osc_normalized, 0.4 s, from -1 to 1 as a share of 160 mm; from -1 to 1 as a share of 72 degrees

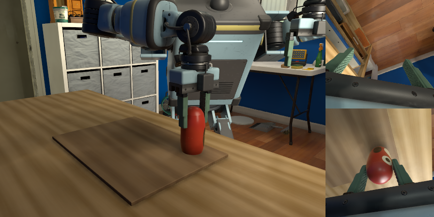R 577 -162 88, 1 0 -100, -53 85 0, 53. L 409 203 204, 0 0 -100, 0 100 0, 110. Base. Camera 1144 -267 281, -96 6 -28, 6 100 0

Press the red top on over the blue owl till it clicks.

[-0.002, 0.003, 0.105, 0.000, 0.000, 0.000, 0.22, 0.000, 0.000, 0.000, 0.000, 0.000, 0.000, -1.00, 0.000, 0.000, 0.000]
